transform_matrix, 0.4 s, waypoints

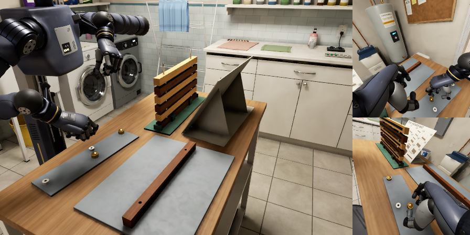R 330 -349 92, -10 32 -94, 95 32 1, 18, tips 17 24 106, 17 71 108, 6 43 74, -10 40 66, -22 39 59. L 390 -268 286, -20 -38 -90, -77 63 -9, 19, tips 17 -23 106, 17 -70 108, 6 -44 74, -10 -40 66, -21 -39 60. Base. Camera 784 -1033 550, -15 88 -46, 99 17 -1
right matrix: -0.307 0.947 -0.098 0.330 0.890 0.322 0.323 -0.349 0.337 0.012 -0.941 0.092; gripper: 0.018; thumb: 0.017 0.024 0.106; index: 0.017 0.071 0.108; middle: 0.006 0.043 0.074; ring: -0.010 0.040 0.066; little: -0.022 0.039 0.059
left matrix: -0.602 -0.773 -0.197 0.390 -0.681 0.627 -0.379 -0.268 0.417 -0.094 -0.904 0.286; gripper: 0.019; thumb: 0.017 -0.023 0.106; index: 0.017 -0.070 0.108; middle: 0.006 -0.044 0.074; ring: -0.010 -0.040 0.066; little: -0.021 -0.039 0.060
base: 0.000 0.000 0.000

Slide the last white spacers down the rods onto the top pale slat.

right matrix: -0.258 0.961 -0.095 0.303 0.896 0.275 0.348 -0.439 0.360 0.004 -0.933 0.074; gripper: 0.019; thumb: 0.017 0.023 0.107; middle: 0.006 0.043 0.075; little: -0.021 0.039 0.059
left matrix: -0.415 -0.899 -0.140 0.373 -0.812 0.436 -0.388 -0.315 0.410 -0.047 -0.911 0.177; middle: 0.006 -0.044 0.075; little: -0.022 -0.039 0.059
